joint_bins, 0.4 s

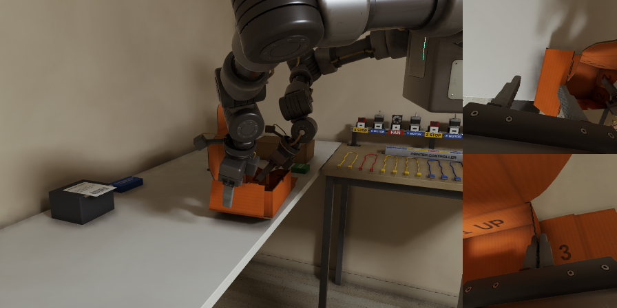R joints 77 18 -118 108 -63 -61 2, 524 -153 842, 63 -4 -77, -6 -100 0, 2. L joints 86 41 -113 108 -39 -12 -30, 520 175 904, 23 -40 -89, -7 -92 40, 67. Torso joints 799. Base. Camera 285 958 1191, 28 -93 -23, -96 -29 0

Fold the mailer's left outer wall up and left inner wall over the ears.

127 128 129 128 127 128 128 0 118 86 133 119 124 106 157 157 128 128 128 128
